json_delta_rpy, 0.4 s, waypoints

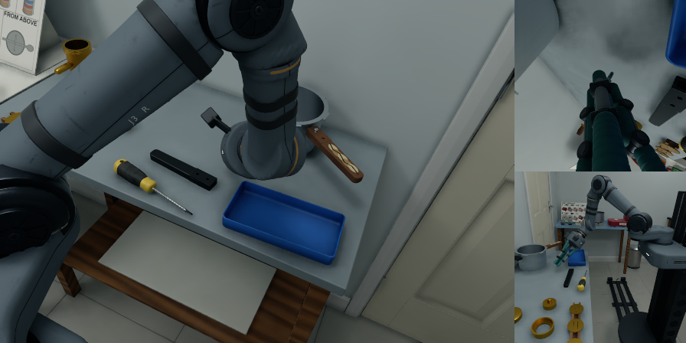R 637 12 53, 60 48 -64, -50 -40 -77, 11. Base. Camera 66 -242 592, 68 23 -69, 41 -91 10

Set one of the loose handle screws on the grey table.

{"arm": {"position": {"x": 1.8, "y": 7.9, "z": -27.7}, "rotation": {"roll": -0.2, "pitch": -0.2, "yaw": -0.5}, "grip": 0.07}, "base": {"forward": 0.0, "left": 0.3, "turn_left": 0.0}}
